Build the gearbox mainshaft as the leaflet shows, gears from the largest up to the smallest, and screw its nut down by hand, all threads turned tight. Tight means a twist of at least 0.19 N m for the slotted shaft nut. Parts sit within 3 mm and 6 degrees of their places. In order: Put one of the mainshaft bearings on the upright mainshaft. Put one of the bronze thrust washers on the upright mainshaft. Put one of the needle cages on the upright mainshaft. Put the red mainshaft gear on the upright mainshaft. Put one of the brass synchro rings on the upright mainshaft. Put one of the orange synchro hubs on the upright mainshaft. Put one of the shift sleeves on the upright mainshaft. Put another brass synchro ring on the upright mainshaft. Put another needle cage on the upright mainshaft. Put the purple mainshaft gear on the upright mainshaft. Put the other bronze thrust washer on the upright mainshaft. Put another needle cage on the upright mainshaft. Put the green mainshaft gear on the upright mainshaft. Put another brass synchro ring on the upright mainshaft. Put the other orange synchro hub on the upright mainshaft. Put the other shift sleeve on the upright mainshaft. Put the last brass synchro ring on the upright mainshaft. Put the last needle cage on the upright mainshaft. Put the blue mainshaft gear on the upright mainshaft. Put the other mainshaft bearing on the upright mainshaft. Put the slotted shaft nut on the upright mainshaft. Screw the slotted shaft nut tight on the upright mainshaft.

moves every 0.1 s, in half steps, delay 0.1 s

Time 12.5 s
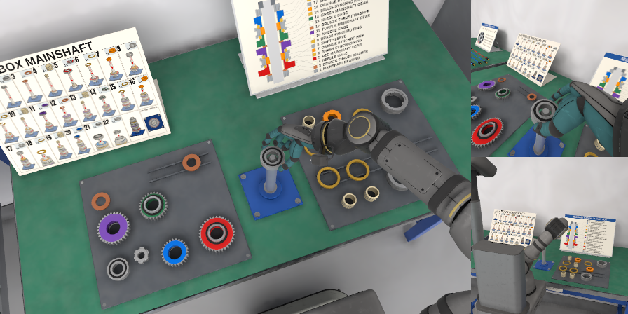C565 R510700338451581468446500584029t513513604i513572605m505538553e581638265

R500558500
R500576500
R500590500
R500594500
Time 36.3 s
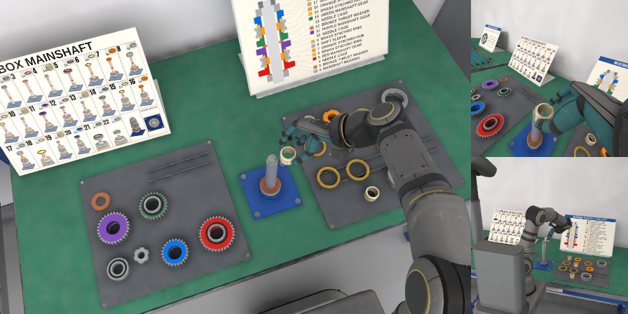C565 R515692338452582467444500583017t513519604i512559605m505538553e554626260

hold
hold
hold
hold
hold
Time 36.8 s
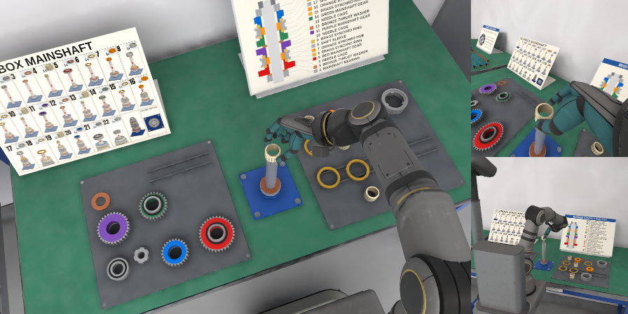C565 R510692339451581468445500583017t513519604i512559605m505538553e553626261

hold
R502500502
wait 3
R500514500
R500528500
R500538500
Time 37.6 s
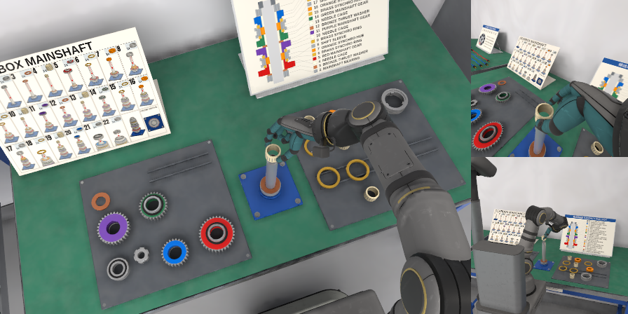C565 R510693339451581468445500583017t513519604i512559605m505538553e554626262

R500540500
R502544500
R502552500
R502572502
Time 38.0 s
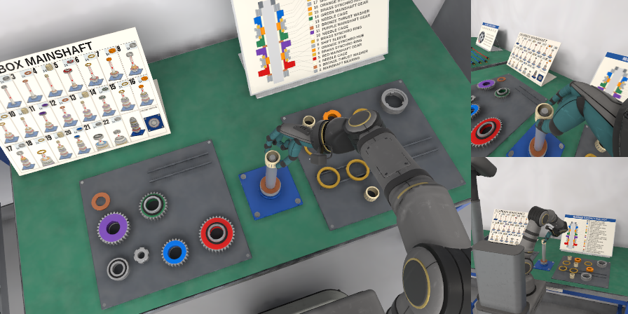C565 R510701339451581468445500583017t513519604i512559605m505538553e555627264

R500588502
R500598500
R500602500
R500596500
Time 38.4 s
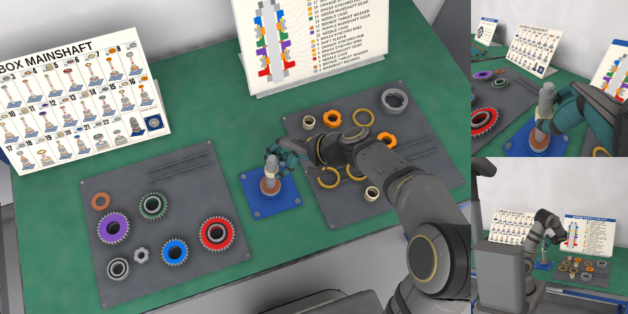C565 R510717339451581468445500583017t513519604i512559605m505538553e559632272

R500586500e534544546
R500566500
R502548500
R502526500
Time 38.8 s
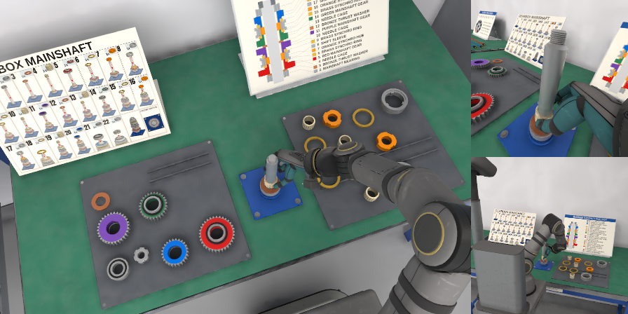C565 R510732339451581468445500583017t513519604i512559605m505538553e565640280

hold
hold
hold
hold
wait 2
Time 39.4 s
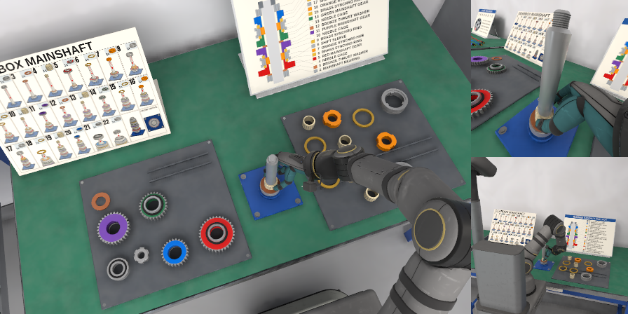C565 R510734339451581468445500583017t513519604i512559605m505538553e567641282

R500498500
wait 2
Rt499507499i501493499
Rt499500501i500502501m500500501
Rt500489502i500516502m500499504
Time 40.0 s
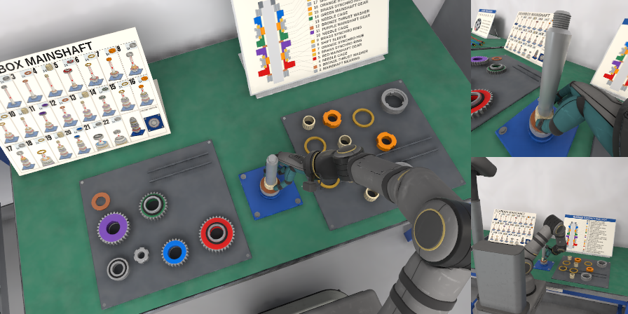C565 R510734339451581468445500583017t513519604i512559605m505538553e566641282

Rt500477501i499523500m500499507
Rt501475499i501525497m500500506
Rt501482498m500500505
Rt501489497i501508498m500500504
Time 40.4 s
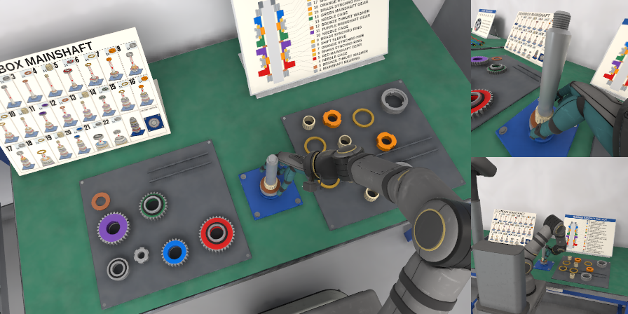C565 R510734339451581468445500583046t512500606i512581606m505537559e566641282

hold
hold
hold
R502474502
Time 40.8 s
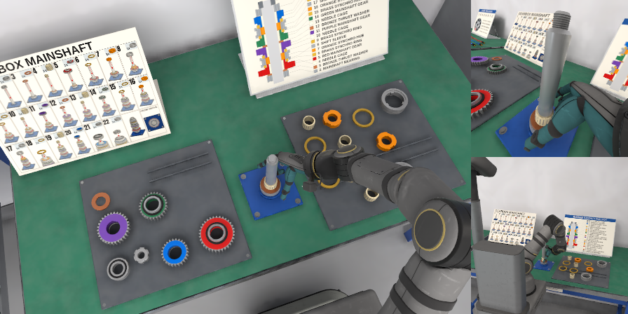C565 R510734339451581468445500583059t513490603i513588604m505537562e566641282

R504446502t500508501i500498501
R506416504500498500500t500511498i500492501
R506398504498496502500t500514493i500489497
R508384506496494502500t500512488i500488492
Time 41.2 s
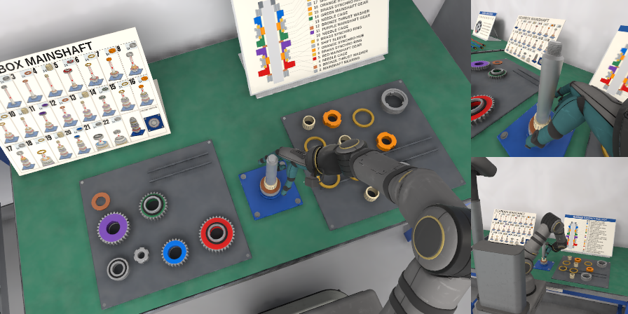C565 R511726339452582468445500583053t513496604i513587605m505537563e564637278

R508378506496492504500t499504494i500491489
R502376500496490504500t500504494i500499494
R491382488496490506500i500497494
R466406462496488506500t500503499i500499501m500500499
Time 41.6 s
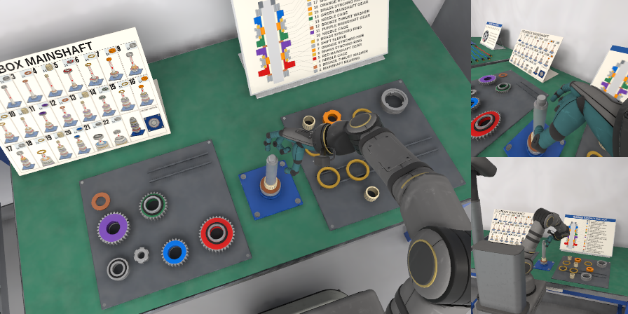C565 R512705340452580465441500581036t513506595i513573596m505537563e558630269

R443438437496488506500t500500499i500499498m499500500
R426480420496488506500t500502500i500499500
R422516416496488506500t500504499i500495499m500500498
R428550420494488506500t500500499i499500500m501500500
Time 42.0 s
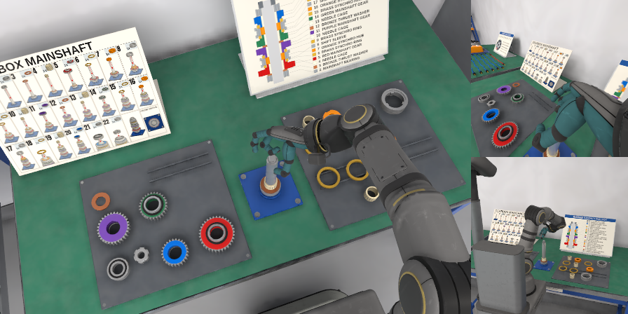C565 R503692330452578460436500577033t513508593i513572595m505537562e552625260

R435574429496488504500t500502499i500498499m501500499
R443592439496488504500t500497500i500502498m500500501
R449600445496488504500i500501498
R453604448496490504500
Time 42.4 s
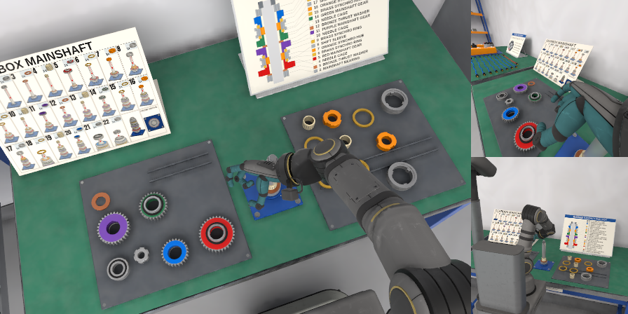C565 R490703316453575454430500571030t513510592i513569594m506537562e550625260

R454602450498492504500
R460590456498494502500
R468574464e521538559
R481544479500498500500
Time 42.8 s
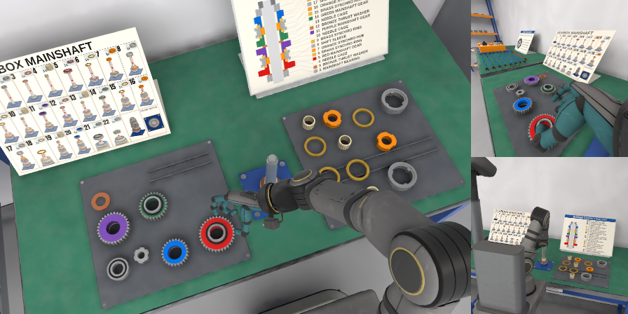C565 R482722307454573449426500567033t513508592i513571593m505537562e554631272

R493518490
hold
hold
hold
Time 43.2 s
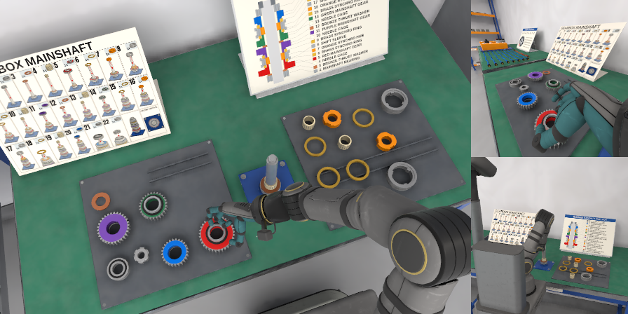C565 R479727304455573449425500567033t513508592i513571593m505537562e556634277

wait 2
R491512514
R483528523
R479548527
R483560523
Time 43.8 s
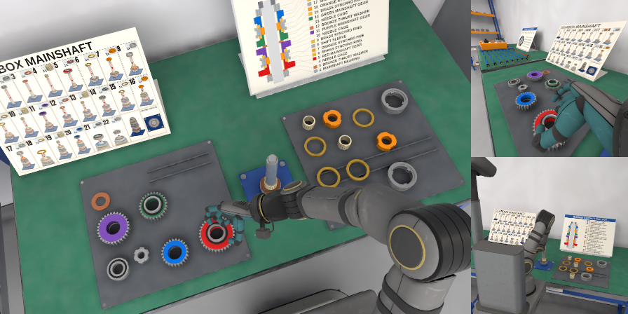C565 R478729306455573449425500566033t513508592i513571593m505537562e556636280

R489560513
R496554506
R500540502
R500528500
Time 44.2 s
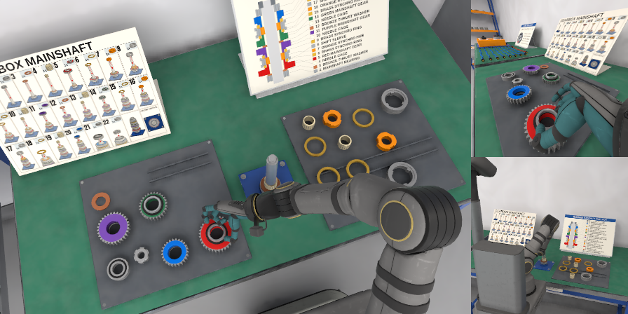C565 R475740309455573449425500566033t513508592i513571593m505537562e557646289

R500514500
hold
hold
Rt499503498i500497498
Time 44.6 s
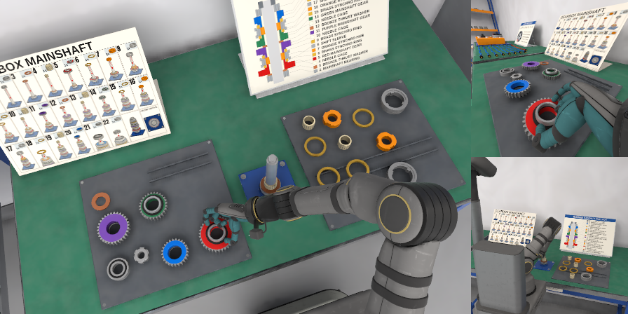C565 R475744309455573449425500567033t513508592i513571593m505537562e558649292

Rt500505498i501495498
Ri501495499
Rt501505500i501495500
Rt500505500i500495500
Rt500504500i500495500
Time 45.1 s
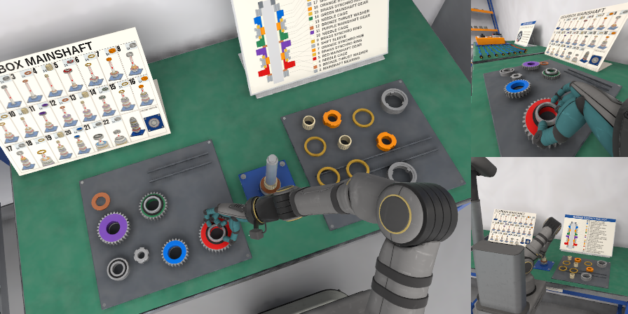C565 R475744309455573449425500567025t513513591i514565591m505537562e558649292

R502500500t499500500i500499500
Rt500506499i501492498m500500499
Rt501513496i503485494m500500497
Rt502519494i504480491
Rm500500497
R500498500t501520494i503479491m500500497
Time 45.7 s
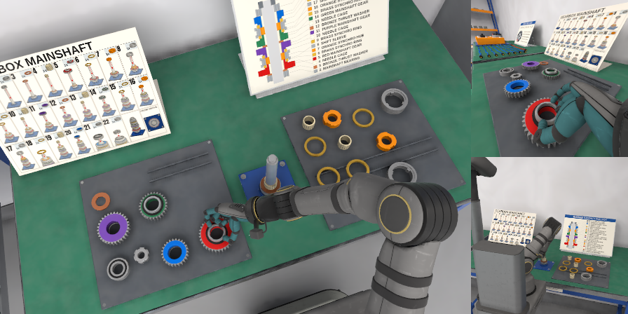C565 R476744309455573449426500567024t514515591i514565592m505537560e558649292

R500494500
Rm500500497
hold
hold
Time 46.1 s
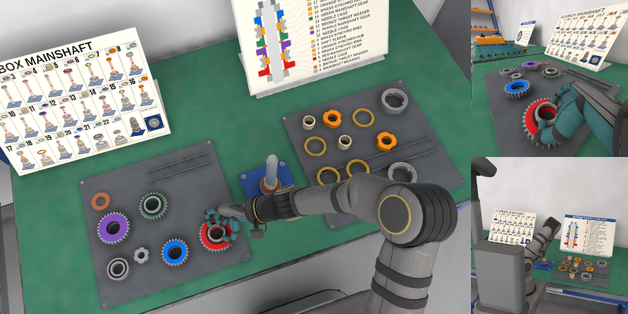C565 R476744309455573449425500567024t513515592i513565592m505537556e557649292

R500482502m500500498
R502466502
R504448504
R510434506500502500500t504520492m500501498
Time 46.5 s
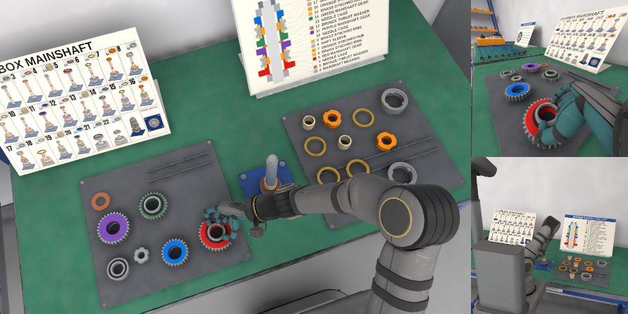C565 R475741309455573449425500567024t512514592i513564592m505537554e557647290

R515422513500504500500
R521412517500506500500
R527400523500510500500
R531390528500512500500
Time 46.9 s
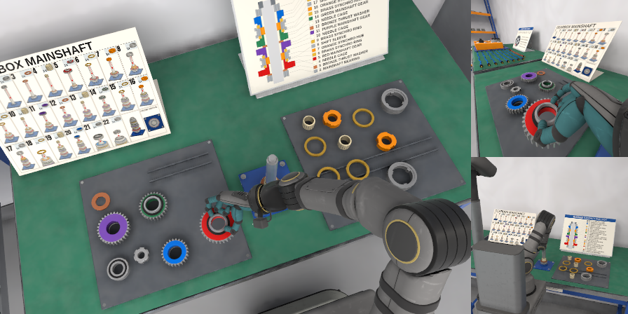C565 R478726312453573451427500569024t513514592i513564592m505538553e555637281

R535382528500514500500
R535380530500514500500
R538382534498516500500
R544388538498516500500
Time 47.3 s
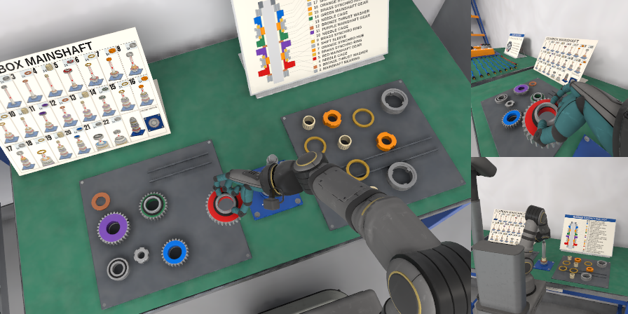C565 R484705317449574455434500575024t514514592i513564592m505538553e551626264

R559410553500516502500
R575436566500514502500
R584470576500512502500
R586494576500510500500
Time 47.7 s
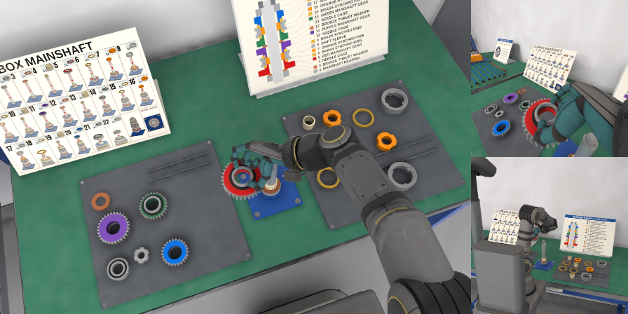C565 R495691326445573460441500581024t514514592i513564592m505538553e548624255

R575506566500508500500
R560508551500506500500
R534504532
hold
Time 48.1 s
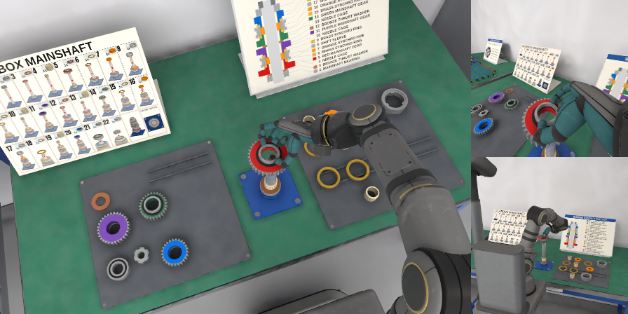C565 R508692338443573462445501583024t514514592i513564592m505538553e554627263

hold
hold
R504502498498500504500
R506508498494500508500
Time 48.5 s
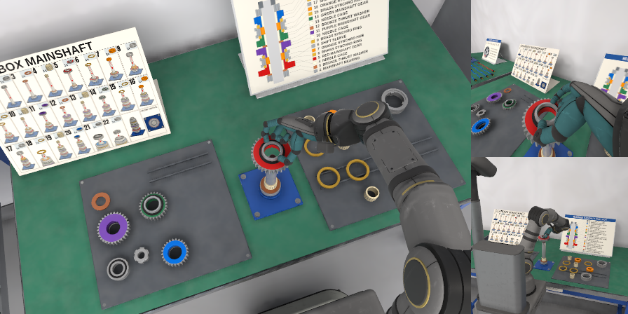C565 R508692338443573462445500584024t514514592i513564592m505538553e555627264

R506524500
R504540500
R502562500
R502578500t501520492
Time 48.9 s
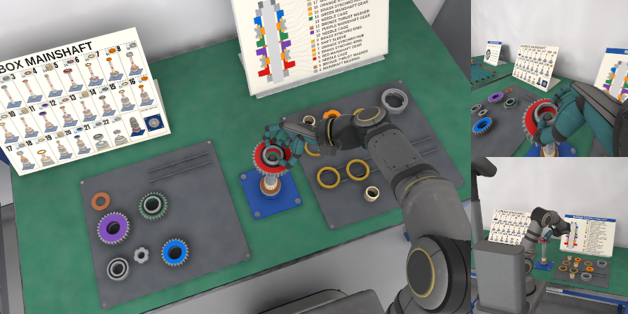C565 R509698338441570460445501584024t514514592i513564592m505538553e557629267

R502590500
R502592500
R500590500
R500586500
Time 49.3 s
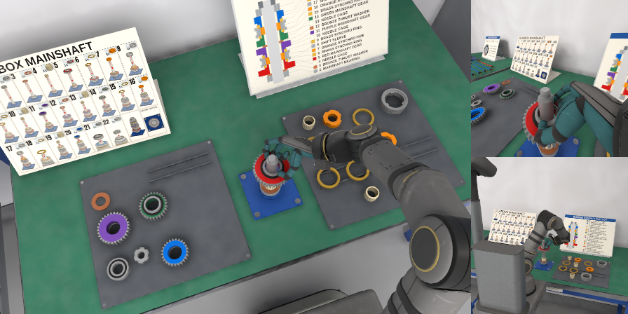C565 R509714338440570460445501584024t513514592i513564592m505538553e562634274

R502572498
R502556498
R502540500
R500532500
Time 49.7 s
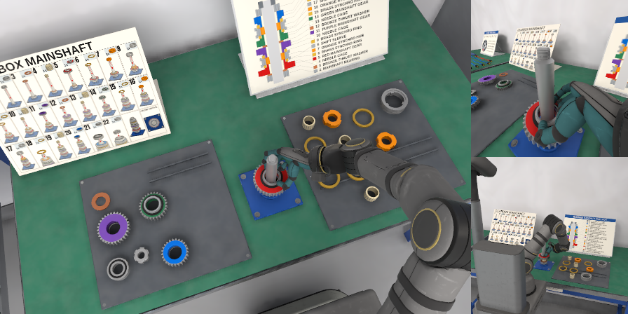C565 R509728338440570460445501584024t512514592i513564592m505538553e566641282

R502528500
R502524500
R502516500
R502506500
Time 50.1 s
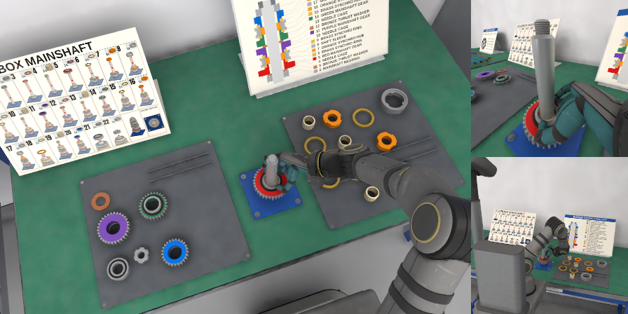C565 R509733338441570460445501584024t512514592i513564592m505538553e567644285

hold
hold
R500498500t501511497i502489497
Rt501500500i500499500
Rt500499500i500501500
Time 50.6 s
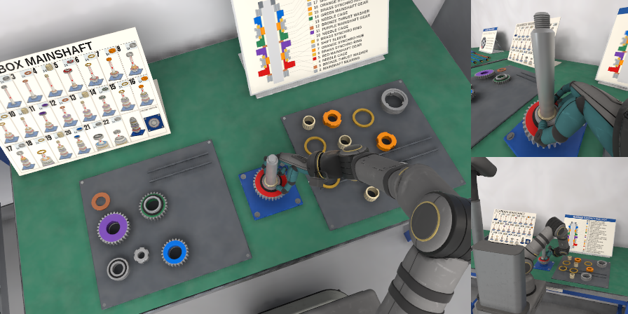C565 R509734338441570460445501584024t513515592i513564593m505538553e567645285

Rt500498500i500502500
Rt499497500i499503500
Rt499495499i499504499m500500501
Rt500494500i500505500m500499505
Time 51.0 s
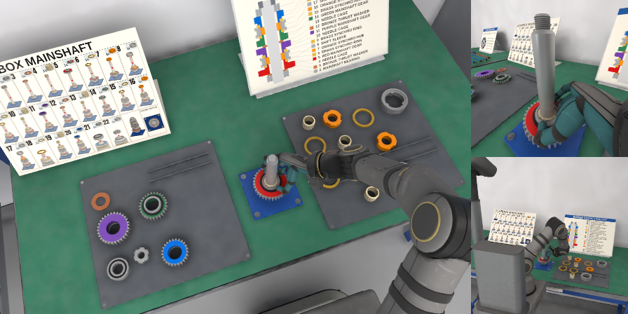C565 R509734338441570460445501584027t512512592i513567593m505538553e567645285

hold
Rt501498500m500500505
Rm500500505
Rm500500505
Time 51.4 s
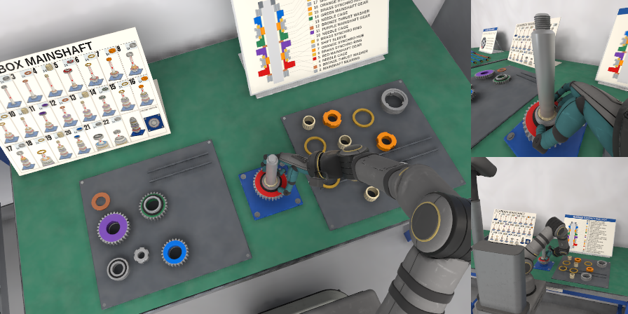C565 R509734338441570460445501584034t513508592i513571592m505537558e567645285

hold
hold
R512482509
R527464517500502500500t500498503i500502503
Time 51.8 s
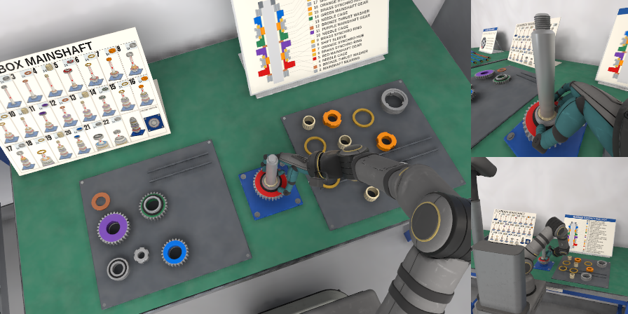C565 R509734338441570460445501584034t513508592i513571592m505537562e567645285

R553458529500508498500t500493509i500508510
R575464532502516494500t500490512i500513512
R597480527504524490500t500487509i500512508
R607494517505530488500t502490504
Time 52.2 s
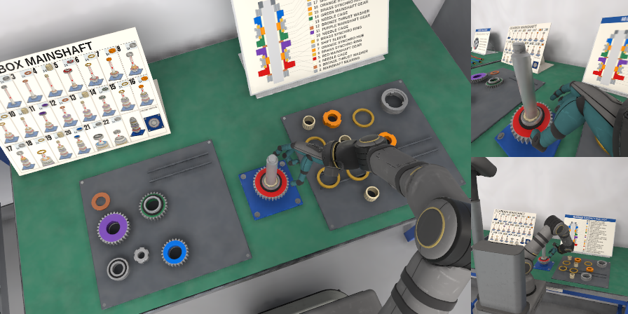C565 R519727343440572465451501587048t513500602i513583604m505537562e568642282

R612506508505534486500t500495501
R610510503505536486500
R610514499507536486500
R610516499507534488500
